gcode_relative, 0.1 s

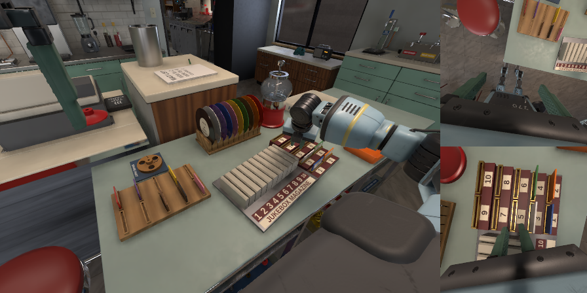R 486 -617 103, 17 -37 -91, -90 -43 1, 22. L 362 48 465, 0 0 -100, 0 -100 0, 110. Base. Head -32 38. Camera 150 -46 553, 67 -42 -62, -53 -85 0

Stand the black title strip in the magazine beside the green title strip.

T1 G91 G1 X4.1 Y23.8 Z0.3 A0.0 B0.1 C3.2 S21.9
